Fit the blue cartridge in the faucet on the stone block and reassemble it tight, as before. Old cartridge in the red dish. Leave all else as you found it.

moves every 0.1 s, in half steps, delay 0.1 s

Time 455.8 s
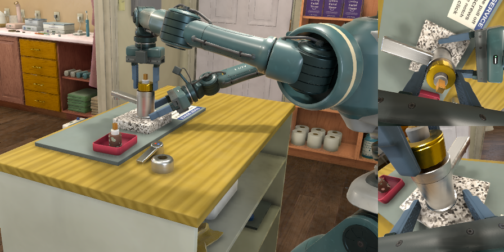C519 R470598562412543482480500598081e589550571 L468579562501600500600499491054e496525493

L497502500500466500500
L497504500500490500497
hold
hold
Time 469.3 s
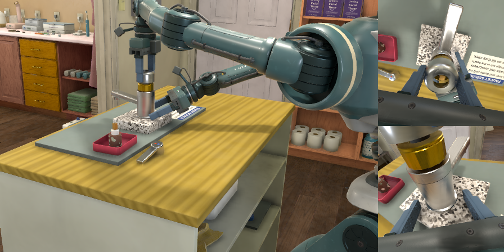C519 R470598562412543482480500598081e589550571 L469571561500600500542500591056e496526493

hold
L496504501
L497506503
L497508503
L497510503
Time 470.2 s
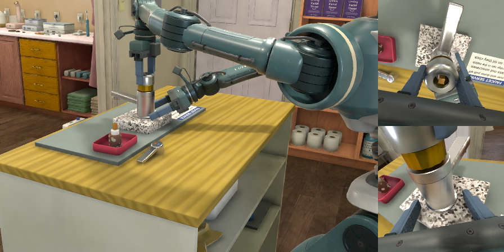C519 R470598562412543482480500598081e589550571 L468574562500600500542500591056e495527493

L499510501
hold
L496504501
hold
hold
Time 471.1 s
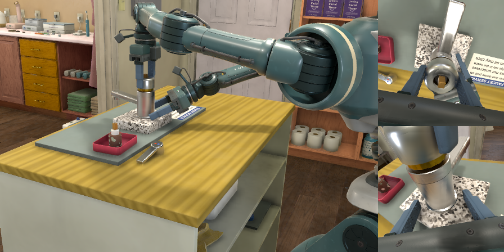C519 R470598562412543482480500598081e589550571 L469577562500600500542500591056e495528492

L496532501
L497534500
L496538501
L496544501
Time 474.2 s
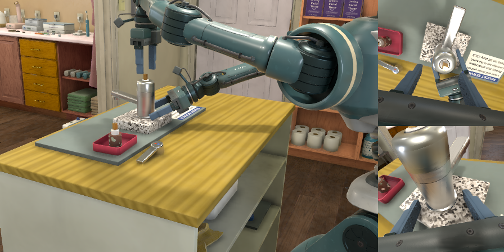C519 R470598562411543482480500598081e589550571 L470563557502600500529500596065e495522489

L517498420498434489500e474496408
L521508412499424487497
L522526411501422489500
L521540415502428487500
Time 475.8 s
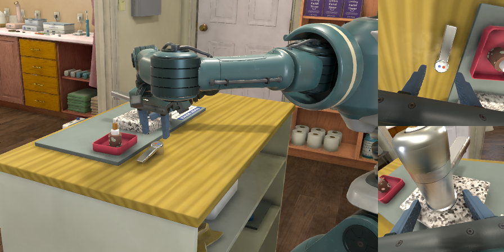C519 R470598562411543482480500598081e589550571 L482598509511598519413500549055e495539426

hold
hold
L498512504499500499497
L500522506499500499494
L501536507
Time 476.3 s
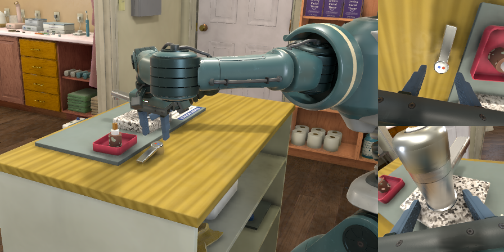C519 R470598562411543482480500598081e589550571 L482600509511598519413501550049e495539427

L501546507
L502546509
L501538507e492500509
L500526506e495498507
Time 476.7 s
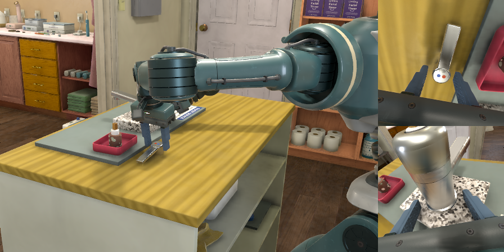C519 R470598562411543482480500598081e589550571 L483609511511598518413501549049e494540430

L500514506e498500504
L500508503e499500501
hold
hold
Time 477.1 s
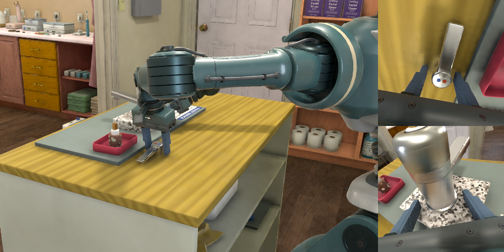C519 R470598562411543482480500598081e589550571 L483610511511598519413501549049e493540430

L497502500500500500460
L497502500500500500460
L497502503500500500460
L497502503500500500463
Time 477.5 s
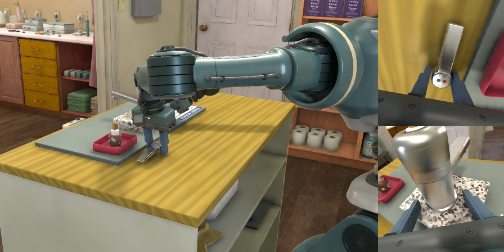C519 R470598562411543482480500598081e589550571 L483610511511598519413500550033e493540430

hold
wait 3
L497494500
L496484498
L495466497500502500500
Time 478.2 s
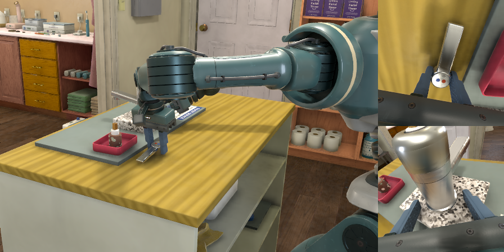C519 R470598562411543482480500598081e589550571 L483609511511598519413500549032e494539430

L492450500497506500500
L489436512496518501500
L487426528493530504500
L488420543491542505500
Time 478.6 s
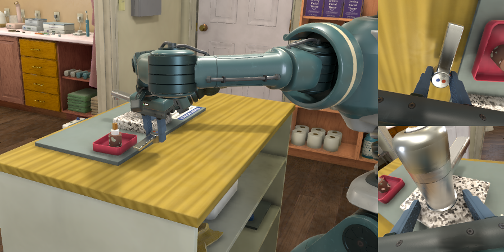C519 R470598562411543482480500598081e589550571 L481597512511598516418500557032e492537433

L484420554491550508500e477464577
L482420561491554508500
L482420564491556511500
L482420564494556511500
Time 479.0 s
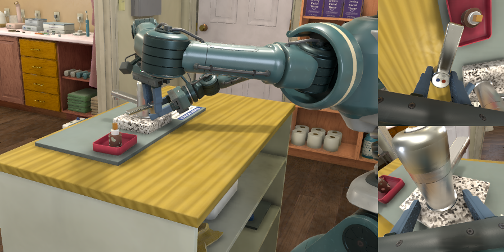C519 R470598562411543482480500598081e589550571 L478579524509599505445501584032e489529450

L481424565495556512500
L477438571497560511500
L476454578498562507500
L474474585501564504500
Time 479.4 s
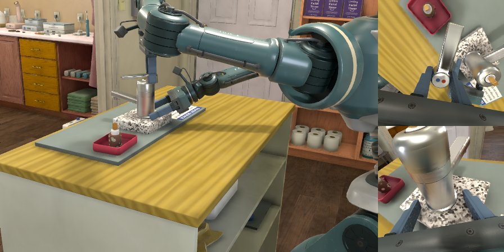C519 R470598562411543482480500598081e589550571 L474564538502600500486501599032e490522470

L474490588500566503500
L474504582500560503500
L477514571501550501500
L483520550503536500500
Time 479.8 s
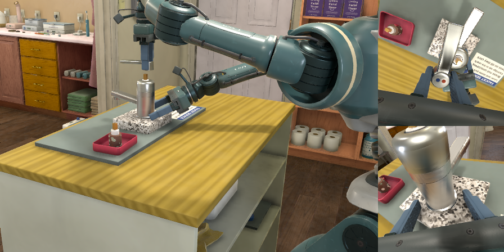C519 R470598562411543482480500598081e589550571 L470561556500600499531501595032e495522490

L487522530500522500500
L491518514500510500500
L496514504
hold
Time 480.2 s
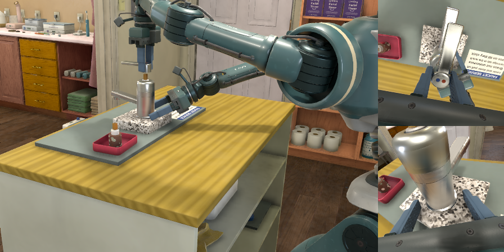C519 R470598562411543482480500598081e589550571 L468564562500600500544500590032e497523494

hold
L497502503
hold
hold
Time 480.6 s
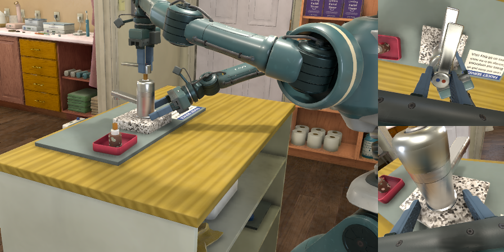C519 R470598562411543482480500598081e589550571 L468565562500600500544500590032e497523494

hold
L497504503
L497506503
L497510503
L497510503
L497512503
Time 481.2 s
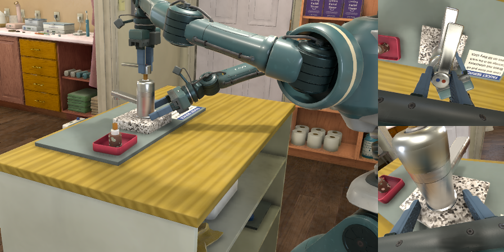C519 R470598562411543482480500598081e589550571 L468566562500600500544500590032e497524495

L497512503
L499512501
L499510501
hold
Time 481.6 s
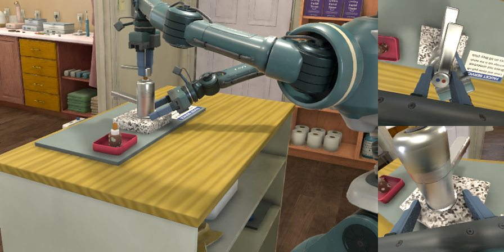C519 R470598562411543482480500598081e589550571 L468567562500600500544500590032e496525494

hold
L499504501
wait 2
L499508501
L499512501
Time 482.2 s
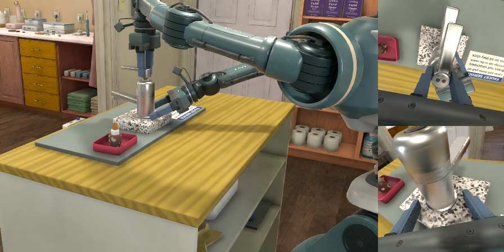C519 R470598562411543482480500598081e589550571 L468568562500600500544500590032e496525494

L499518501
L499524501
L497528500
L497536500
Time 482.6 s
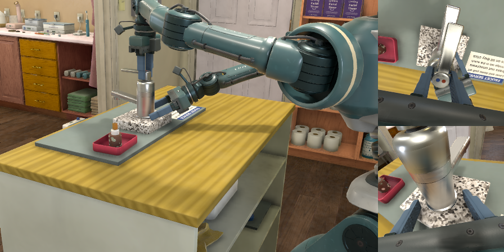C519 R470598562412543482480500598081e589550571 L468570562499600501544500590032e496526493

L497542500
L497548500
R499526499
hold
R499528499
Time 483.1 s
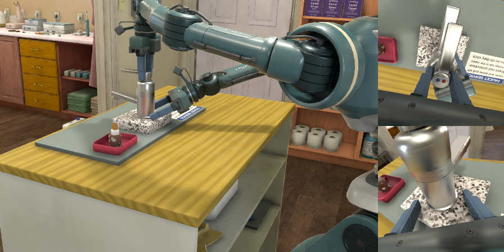C519 R470598562411543482480500598081e589551570 L468570562499600501544499590032e496526493

hold
L497544503
L497530503
L499514501
L499506501
L499500501
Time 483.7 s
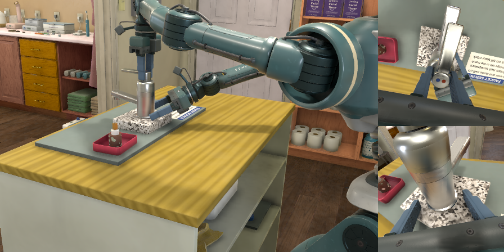C519 R470598562411543482480500598081e589551571 L468570562499600500544500590032e496526493

hold
R503526497
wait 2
L499500501500500497515
hold
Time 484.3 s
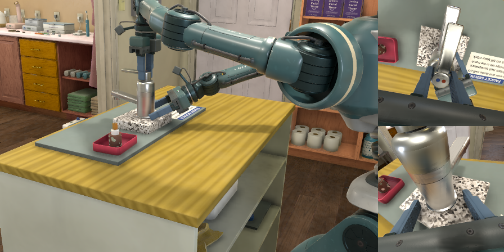C519 R470598562411543482480500598081e589550570 L468570562499600500544500590034e496526493

hold
hold
R502524496 L496502501
R502520496 L496494501499500499500
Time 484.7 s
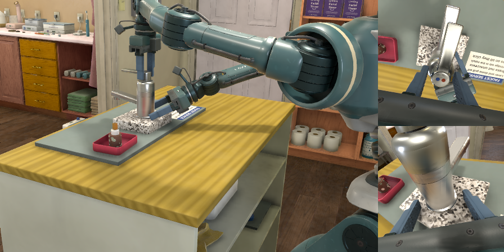C519 R470598562412543482480500598081e589550570 L468570562500600500544500590047e496526494

R503510497 L499482501
R504498496 L499470501
R508484500 L500458500500500500503
R518468505 L504446499
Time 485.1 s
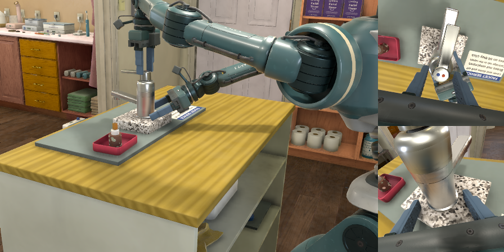C519 R471597561413545481479500598081e590546572 L468563562500600500544500590050e497523495

R532462509 L513440494500500500515
R548464511 L526438487e504464486
R557462513 L535440482500500500524
R564458515 L542444481
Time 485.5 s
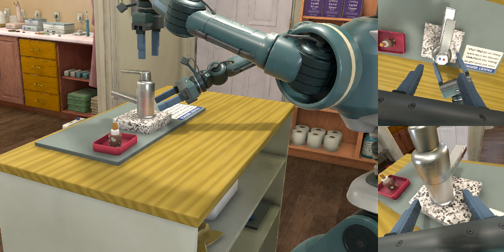C519 R480588564413545482479500598081e597533581 L473550560500600500544500590074e498516492

R564452515 L538456482500500500516
R566444517 L528470486
R564438515 L515484492
R557440513 L506494498
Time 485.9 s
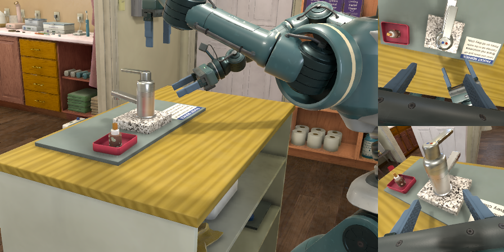C519 R495576567413545482479500598081e609518589 L479543557500600500544500590090e498512488

R543450510
R529466506
R515482502
hold
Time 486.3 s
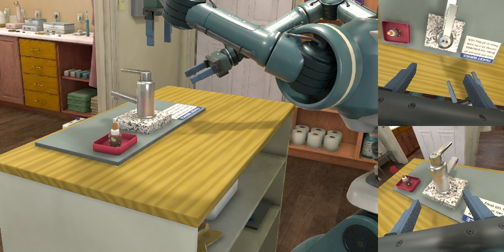C519 R502568568413545482479500598081e616510591 L479543557500600500544500590090e498512488

R500500500
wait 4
L503500500
L503498500
hold
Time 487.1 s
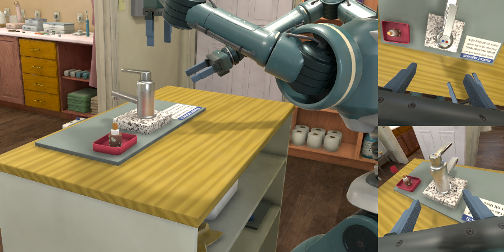C519 R502568568413546482479500598081e616510591 L479543557500600500544500590090e498512488

hold
hold
hold
hold
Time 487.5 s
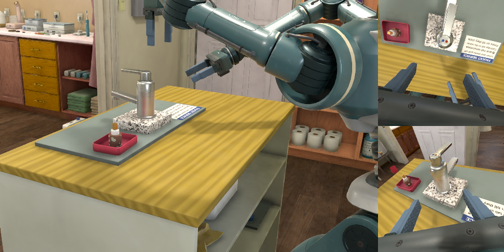C519 R502568568413546482479500598081e616510591 L479542557500600500544500590090e498512488

hold
hold
hold
hold
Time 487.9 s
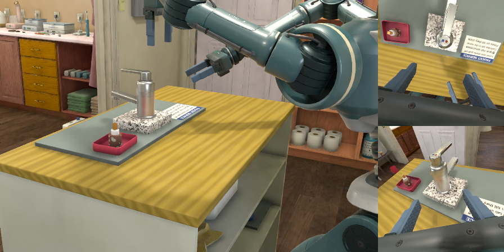C519 R502568568413546482479500598081e616510591 L479542557500600500544500590090e498512488

done
